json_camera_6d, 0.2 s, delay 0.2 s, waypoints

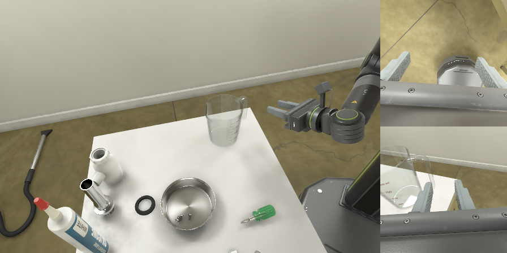R 269 -60 724, -50 -29 81, 83 -43 36, 36. L 551 507 188, 9 68 73, -81 -37 45, 110. Camera 640, -9 -68 -73
{"right": {"position": [0.269, -0.060, 0.724], "rotation": [-0.250, -0.853, -0.459, 0.827, -0.434, 0.356], "gripper": 0.036}, "left": {"position": [0.551, 0.507, 0.188], "rotation": [-0.574, 0.634, -0.519, -0.814, -0.369, 0.449], "gripper": 0.110}}

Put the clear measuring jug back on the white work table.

{"right": {"position": [0.282, -0.064, 0.722], "rotation": [-0.249, -0.850, -0.465, 0.827, -0.436, 0.355], "gripper": 0.036}, "left": {"position": [0.551, 0.507, 0.188], "rotation": [-0.574, 0.633, -0.520, -0.814, -0.369, 0.449], "gripper": 0.110}}
